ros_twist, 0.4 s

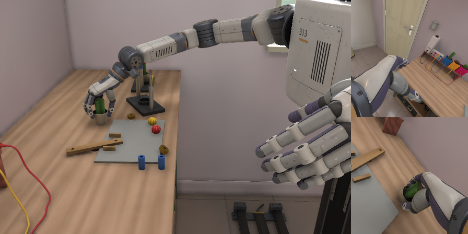R 646 -407 40, 13 2 -99, 98 17 13, 43, tips 15 16 124, 23 74 125, 6 74 125, -9 40 59, -21 40 54. L 431 367 325, 53 -58 -62, -73 -68 1, 96, tips 15 12 123, 21 -106 124, 4 -106 125, -13 -107 122, -28 -104 102. Base. Camera 650 683 513, -22 -88 -42, -97 25 0

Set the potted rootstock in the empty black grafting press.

right_twist: {linear: {x: -0.069, y: -0.038, z: 0.149}, angular: {x: 0.00, y: 0.00, z: 0.00}}
right_gripper: {position: 0.028}
right_thumb: {thumb_x: 0.000, thumb_y: 0.000, thumb_z: 0.000}
right_index: {index_x: 0.000, index_y: 0.000, index_z: 0.000}
right_middle: {middle_x: 0.000, middle_y: 0.000, middle_z: 0.000}
right_ring: {ring_x: -0.001, ring_y: 0.002, ring_z: -0.004}
right_little: {little_x: -0.001, little_y: 0.003, little_z: -0.006}
left_twist: {linear: {x: 0.000, y: 0.000, z: 0.000}, angular: {x: 0.00, y: 0.00, z: 0.00}}
left_gripper: {position: 0.096}
left_thumb: {thumb_x: 0.000, thumb_y: 0.000, thumb_z: 0.000}
left_index: {index_x: 0.000, index_y: 0.000, index_z: 0.000}
left_middle: {middle_x: 0.000, middle_y: 0.000, middle_z: 0.000}
left_ring: {ring_x: 0.000, ring_y: 0.000, ring_z: 0.000}
left_little: {little_x: 0.000, little_y: 0.000, little_z: 0.000}
cmd_vel: {linear: {x: 0.000, y: 0.000}, angular: {z: 0.000}}
